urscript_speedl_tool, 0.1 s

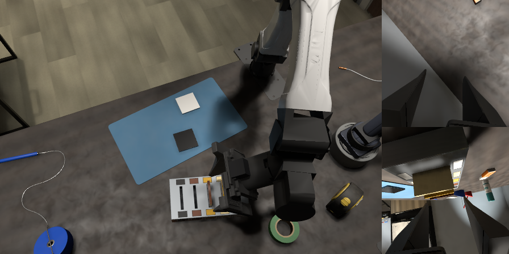R 54 634 172, -80 59 -9, 9 -2 -100, 72. L 194 560 -137, -50 86 -10, 52 38 77, 75. Camera 714, 0 89 45, 100 0 0

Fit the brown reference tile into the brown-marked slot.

speedl(in_tool([0.037, -0.014, 0.071, 0.06, 0.04, 0.01]), a=5) # right
rq_move(10) # right
speedl(in_tool([0.000, 0.000, 0.000, 0.00, 0.00, 0.00]), a=5) # left
rq_move(0) # left
